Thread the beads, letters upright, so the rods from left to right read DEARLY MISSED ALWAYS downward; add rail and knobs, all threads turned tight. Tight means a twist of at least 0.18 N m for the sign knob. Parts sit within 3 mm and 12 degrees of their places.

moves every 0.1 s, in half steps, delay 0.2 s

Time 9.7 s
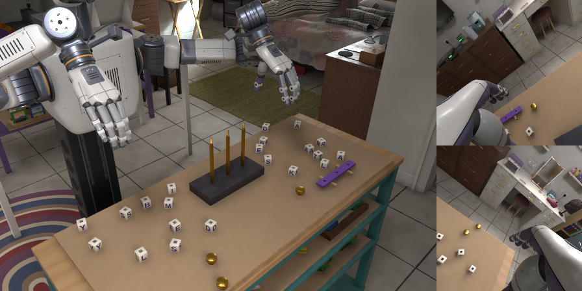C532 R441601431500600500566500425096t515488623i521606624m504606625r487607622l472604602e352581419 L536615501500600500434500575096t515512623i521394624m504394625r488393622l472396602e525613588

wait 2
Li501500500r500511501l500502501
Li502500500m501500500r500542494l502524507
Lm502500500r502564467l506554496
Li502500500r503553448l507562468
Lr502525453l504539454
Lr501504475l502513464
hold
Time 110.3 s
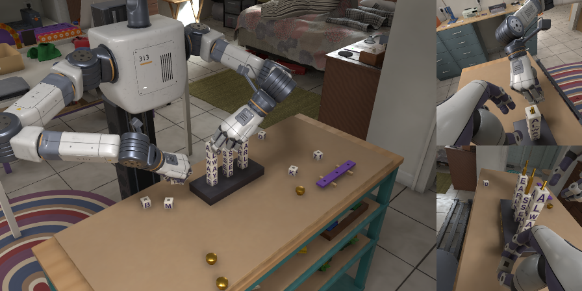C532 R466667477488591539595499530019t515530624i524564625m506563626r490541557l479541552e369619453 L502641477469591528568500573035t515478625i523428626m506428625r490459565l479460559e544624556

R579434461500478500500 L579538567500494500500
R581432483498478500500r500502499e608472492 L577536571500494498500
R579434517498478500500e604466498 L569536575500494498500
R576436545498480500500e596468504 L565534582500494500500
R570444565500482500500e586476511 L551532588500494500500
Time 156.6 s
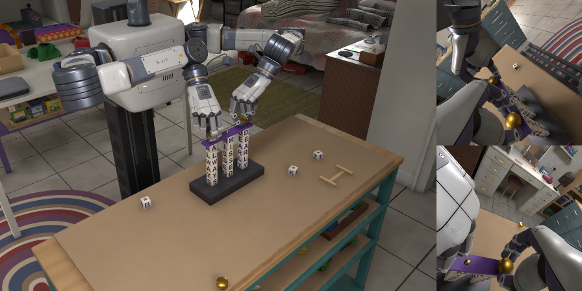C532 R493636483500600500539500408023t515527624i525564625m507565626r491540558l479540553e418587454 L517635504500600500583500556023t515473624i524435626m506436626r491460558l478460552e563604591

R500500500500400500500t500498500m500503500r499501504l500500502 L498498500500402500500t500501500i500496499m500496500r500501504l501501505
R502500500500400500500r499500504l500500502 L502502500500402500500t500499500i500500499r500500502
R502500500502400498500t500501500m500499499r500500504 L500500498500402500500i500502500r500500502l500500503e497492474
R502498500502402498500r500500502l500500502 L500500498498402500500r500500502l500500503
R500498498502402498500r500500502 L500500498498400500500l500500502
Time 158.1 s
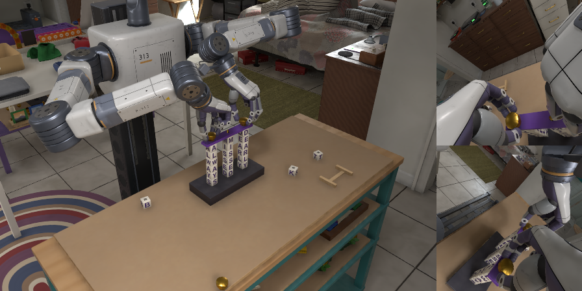C532 R492636484500600500559500581024t515526625i523565625m507565625r490540566l479539559e404609449 L517635504500600500410500544024t515475624i524436626m506436626r490460566l479461559e554584574

Rt500507498i500499499m500498499 Lt502479494i498508497m500508496l501500497
R500500500500514500500t501513497i499496498m500494498r500500497l500501498 L500500500500512500500t501485496i499507498m500507497r500500497l501500497
R500500498500552500500t501511498l501500497 L500500500500552500500t501485496i499509498m500508497r500500497l501499497
R500500500500590500500t501512497i499494498m499494498r500500497 L500500500500590500500r500500497l501500498e535518581
R500500500500604500500t501513497i499493498m499493498r500500497l501500497 L500500502500604500500l500500498
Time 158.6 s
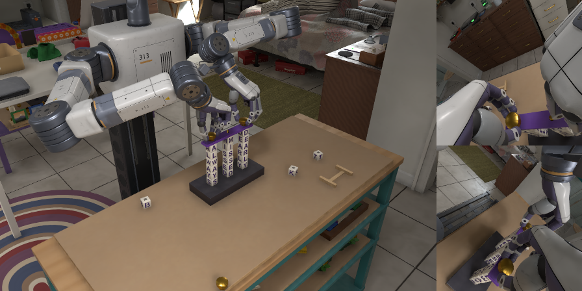C532 R492636484500600500562500579022t515527624i524563625m507564625r490540566l479539559e403609449 L517636504500600500411500546020t515472624i523437625m506437625r490460563l479461557e554584574

R500500500500604498500t502516496i499491498m499491497r500500497 L498500500500604500500t501483495i498509497m500509497r500500497l500500498
R500500500500600498500t502518495m500490497r500500497l500500498 L498502500500600500500t501481494i498511496m500510496l500500498
R500500500500598500500t503520494i498490497m500489496r500500497l500500498e522494501 L500502500500600502500t501479493m499511495r500499497l500499498e516532561
R500500500500598500500l500500498 L500500502500598502500i498511496l500499498
R500500500500600500500t503519494i498489496r500501497l500501498 L500500500500598502500i498512496
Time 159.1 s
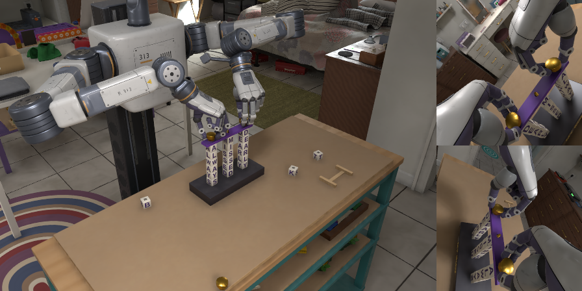C532 R492636484500600500600500506020t514529624i524563625m506564625r490540561l479539555e394602448 L517636504501600501476499597020t515472624i524437626m506437625r490460559l479460553e562591594

R500500500500600500500e576466509 L500500500500598502500r499499499l500499499
R500500500500602500500t502516495i498491497m499491496l500501499 L500500500500602502500e501554470
R498500500500602502500t502515495e589444523 L500500500500602502500t501483495i498510497m500509497r500499499
R498500500500582502500t501506499i499496499m500496499e569436525 L500500502500582502500t500493498i499504499m500504499
R498500500500550502500t500499500i501500500m501501500 L498500502500550500500t500501500i500499500m500499500r501501500
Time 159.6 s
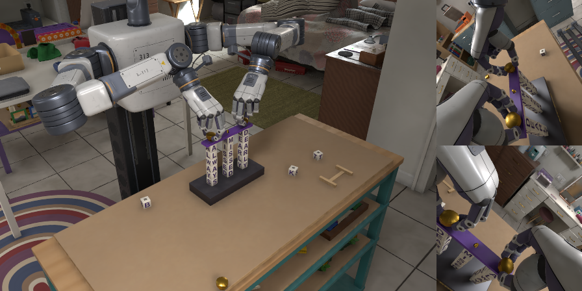C532 R493636484500600500568500427020t515529624i524563625m506564625r491541558l479540552e410598450 L516636504501600501559499581019t515472624i524437625m505438625r490459557l478459551e563601596

R498500500500490500500t500497500i501503500m501503500 L498500502500490500500t499503500i500498500m500497500l500501500
R498500500502432500500t500496500i500505500m500505500e433508482 L500500500502432500500t500505500i500496500m500496500
R498500502500402500500t500495500i499507500m500506500r500500503l500499503 L500500500502402500500t500506500i500493500m500493500r500501502l500500502
R498498502500398500500r500499504l500499504 L498498500500400500500t500503500i500494499m501494499r499501506l501501503
R500500500500400500500t500498500i500503500m500502500l500499503 L498500500500402500500i500497499r499500505
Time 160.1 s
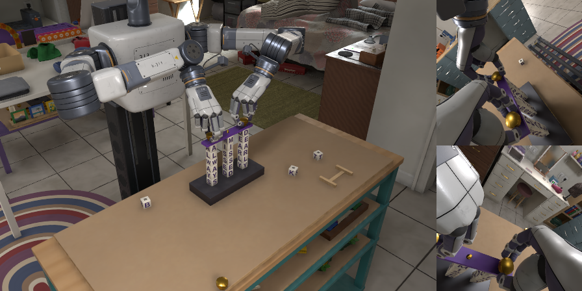C532 R493636483499600500554501416026t515526624i524566625m507567625r491541557l479540552e414591452 L517636504500600500572499570025t515474624i524433626m505434626r491459557l478459551e563604594

R502500498502402498500r499500505l500501503 L500500498500404500500m501499500r500500503l501501505
R502498500502400498500l500500503e444526496 L500500498500402500500i500501500r500500502e497490470
R500498500502402498500 L500500500498402500500r500500502l500500504
R502498498502402498500r500500502 L500500500498402500500r500500502
R502500498502400498500t500501500l501500501 L502500498500400500500r500500502e475460421
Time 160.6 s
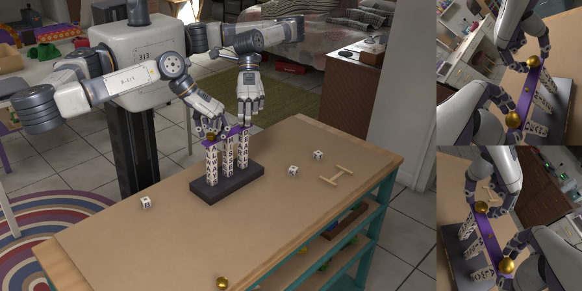C532 R492636484499600500599501489034t515522624i524571625m507571625r490540564l478540557e395598449 L517636505500600501493499600034t515478624i524429625m506429625r490460562l479461557e563596596

R502500498500396498500l501500501e538542499 L500500498502396500500r500500502l500500501
R500500500500406498500t500505500i500495500m500495500 L500500498502406500500t500495500i500504500m500505500e461448417
R500500502502432500500 L500500500502432500500e466448443
R500500502500462500500t500504500i500495500m500495500 L502500502502462498500m500505500e475460469
R500500502t500504500i500495500m500495500 L500500504500484500500t500499500i500504500m500505500
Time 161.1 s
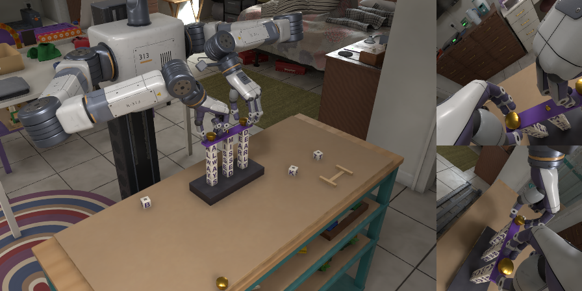C532 R492636484500600500572500569032t515524624i524570625m507570625r490540566l479539559e400606448 L516636504499600500419500559032t515477624i524430625m506430625r490460565l479461559e557588578

Rt500499500i500495500m500495500 L500500500500494500500t500501500m500505500
R502500500500500500500i500495500m500499500 Li500504500m500505500
Ri500495500 L500500500i500504500m500500499
Rt500503499i499499499m499498499 Li500504500
Rt500512498i499496499m499494498r500500499l500500499 Lt500497500i499500500m500503499
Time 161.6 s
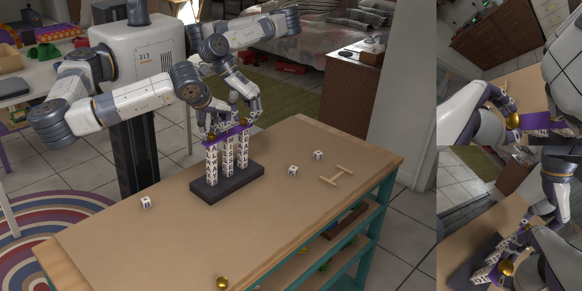C532 R492636484500600500559500581023t515525625i524562626m507564626r490540566l479539559e403607449 L517636504500600500410500543024t515475624i524436625m506437626r490460565l479461559e554583574

R500500498500504500500t500513497i499495498m499493498r500500497l500500497 L498500500500504500500t500490498i499503499m500507499r500499499l500500498
R500500498500536500500t500513497m500494498 L498502500500536500500t500489497i499504498m500507498r500500497l501500497e515502531
R500500498498578500500t501514496i499493497m500493497r500500497 L500502500500578502500t501489497i499506498m500507497
R500500500498600500500t501515496i498492497m500492497r500500497l501501498 L500500500500600500500t501487497i499507498m499509497r500500497l501499497
R500500500500602500500t501517495i498491497m500491496l501501498 L498500500500602500500t501485496m499509496r500500497e533532589
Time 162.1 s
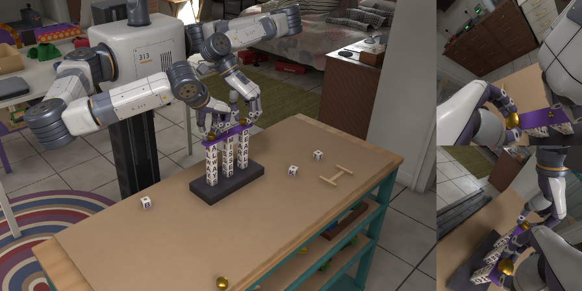C532 R492636484500600500572500570020t515527624i524562625m506563625r490540563l479539557e402607448 L517636504500600500418500558021t515473624i524437625m506437625r490460564l479461557e555583576

R500500498502598498500t502519494i498490497m500490496r500500497l501501498 L498500500500600500500t500482495i499509497m499510496l500500498
R498500498500598498500t502520494i498489497m500489496r500501497l500500498 L498500500500598502500t500480494i498510497m500511495r500500497l500500498
R498500500500598500500l500500498 L498500502500596502500l500500498
R500500500500598500500r500501497l500500498 L498500502500596502500r500499497l500499498
R498500500500594500500 L498500502498594502500t500481494l500499498
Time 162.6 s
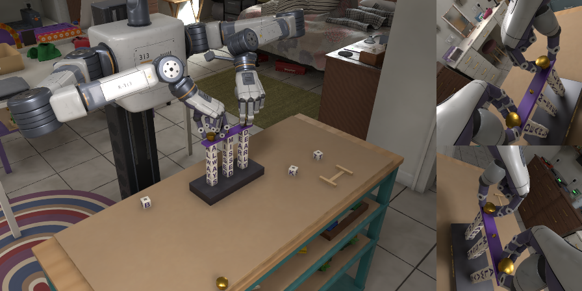C532 R493636484500600500599500488019t515528624i524562625m507564625r490540559l479540553e394600448 L517636504500600501493499600019t516472624i524437625m506438625r490460560l479460554e562591596

R498500500500596500500 L500500500500596502500
R498500500500600502500r500501499l500501499 L500500502500600500500i499510497r499499499e499552462
R498500500500596502500t502513497i498492498m499492497e591462525 L498500502500596500500t500488497i499507498m500508497r500499499
R498500500500570502500t500503499i500498499m500498499r499500500l500500501e561452524 L500500502500572502500t500497499i500502499m500502499r500500501
R498500500500528500500t500499500i500502500m500502500r500499501l500499501e521460515 L498500502500528502500t500502500i500498500m500499500r500501501
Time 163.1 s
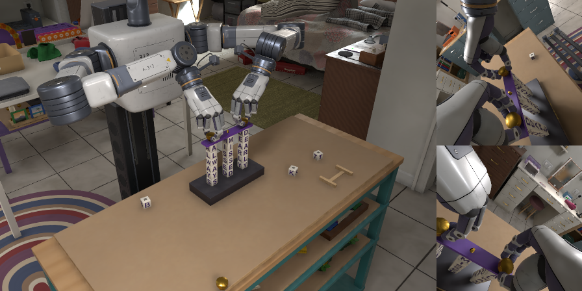C532 R493636483500600500556500417019t515528624i525562626m507564626r490541557l478541551e411593451 L516636504501600500571499570019t516472624i524437625m506438625r490459557l478459552e563601596

R498500502500466500500t500497500i500504500m500504500 L498500502502466500500t500504500i500497500m500497500
R498500502500416502500t500494500i500509500m500508500 L500500500502416498500t500505500i499494500m500492500r500500501l500501501
R498500502500398500500t500494500i500509500r500499502l501499502 L500500500500398500500t500505500i500494500m500492500r500500503l500501504
R498500500500398500500t500498500i499506500m500504500r500500506l501499505 L498498500498400500500t499502500i500496500r500500504l500501503
R500498500502400500500i499501500r500500504 L500500500500402500500m500499500e498458512
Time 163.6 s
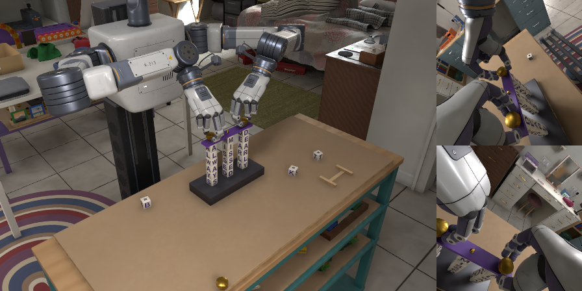C532 R492636484499600500568500426030t515523624i525568626m507569626r490540558l478540552e412588452 L517636504501600501559499580029t516476624i523432625m506432625r490459558l478459552e563603595

R502500500502400500500m500499500r500500503 L500500498500402500500r500500502l501502503e495476482
R502500500502402498500r500500502l500500502 L500500498500402500500r500500502
R502500500502402498500l500500502 L500500498498402500500r500500502l501501503
R502498498502402498500r500500502 L500500498500402500500r500500502
R502498498502398498500r500500502l500500502e528562497 L500500500500396500500r500500502e471460413
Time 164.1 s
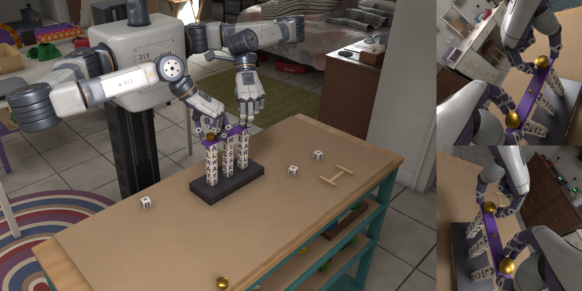C532 R492636484499600499600501505033t515523624i524571626m507571626r490540563l479539558e394597449 L517636505500600501477499597033t515478624i524429625m506429625r490460563l479462557e563596595

R500500500502396498500t500503500i500495500m500496500 L500500500502394500500t500497500i500503500m500504500r500500502l500499502
R500502500502416498500t500504500i500494500m500494500 L500500498502416500500t500496500i500505500m500505500e463460425
R502500500500446498500i500494500 L500500500502446500500t500496500m500505500e470458455
R500500502498474500500t500504501i500494500m500494500 L502498502500474498500t500496500i500505500m500505500
Ri500494500m500494500 L500498504500490500500t500501500i500505500m500505500
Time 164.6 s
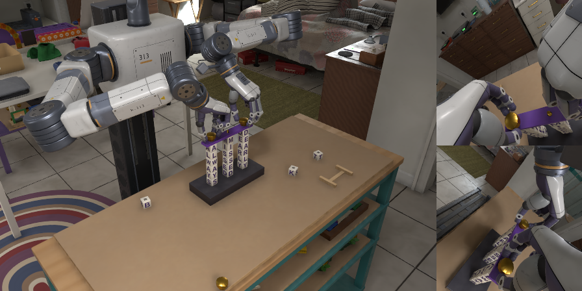C532 R492636483500600501565499576026t515525624i524566626m507567626r490540565l478539560e401608448 L517636504499600500414500550027t515475624i524432625m506433625r490460566l479461560e556587576

Rt500499500i500494500m500499500 Li500505500m500505500
R500500500500500500500t500504499i500497499m500497499 L500502500502500500500t500499500i500501500m500501499
Rt501513496i499495498m499494497r500500499l501500498 Lt501489498i499504499m500504498r500500499l500500498
R498500498500502500500t501520495i498493497m499491496r500500497 L498500500500504500500t502481495i499507497m500507496r500500497
R500500498500536500500t501518495l501500497 L498500500500536500500t502478494i498510497m500510496l501500497
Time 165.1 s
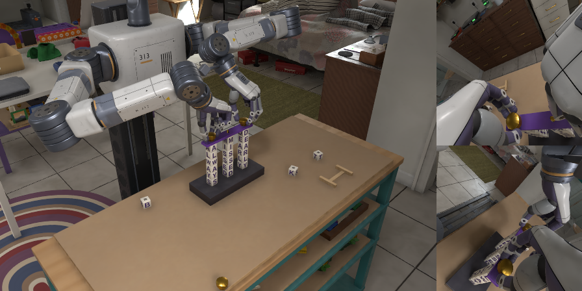C532 R493636484500600500559500580022t515525625i524562626m507563626r490540565l478539560e404609449 L517636505500600500410500543023t515475624i524436626m506437625r490460566l479461560e554584574

R500500500500578500500i499492498r500500497l501500497 L500500500500578500500t502480494i498510496r500500497e531514569
R500500500500602500500r500500497 L500500500500600500500i498511497m499511496r500500497l501500497
R500500500500604500500t502518495i498491497m500491496l500500498 L500500500500604500500
R500500498500602500500t503520494i498490496m500489495r500500497l500500498 L498500500500602502500t501480494r500500497l500500498e525532581
R500500500500600500500t503522493i498488496m500488495l500500498e512492500 L498500500500600502500m500510496r500500497l500500498
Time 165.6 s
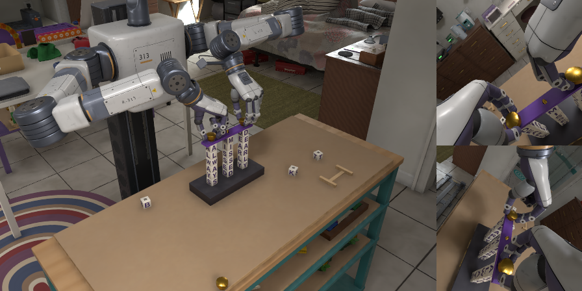C532 R492636484500600500592500539020t514528624i524562626m506563626r491540561l479539556e396606448 L517636505500600501445500583020t516472624i523437625m506438625r491460561l479461556e559587585

R498500500500598500500r499500497l500501498 L498500500500598502500
R498500500500598500500r499501498l500501498 L498500500500596502500t500480494r499499498l500499498
R498500500500594500500l500501498 L498500502498594502500
R498500500500598500500e581464513 L498500502498598500500e503554484
R498500500500600502500t504522493r500501499l500501499e591454521 L500500502500602500500i499511496r500499499l500499499
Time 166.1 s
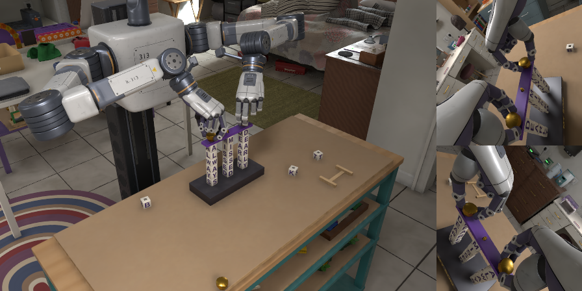C532 R493636484500600500589500454019t514528624i525561626m507563626r490540558l479540553e400601448 L517636504500600501528499596019t515472624i523437625m506438625r490460558l479460553e563595599

R498500500498592502500t502513497i498493498m499492498e585440527 L500500502500594500500t500488497i499507498m500506498
R498500500498568502500t500502500i500499500m500499500r500499500l500500501e559444524 L498500500500568500500t500498500i500501500m500501500r500501500l500501500
R498500502500522502500t499498500i500502500m500502500r500499501l500499501 L498500502500520500500t500502500i499498500m500498500r500501501l500501501
R498500502500460502500t499497500i500504500m500504500 L500500500502458500500t500504500i500496500m500497500
R498500502502414500500t500493499i500510499m500507499r500500502l500499501 L500500500502414500500t500506500i500493500m500493500r500500501l501500501
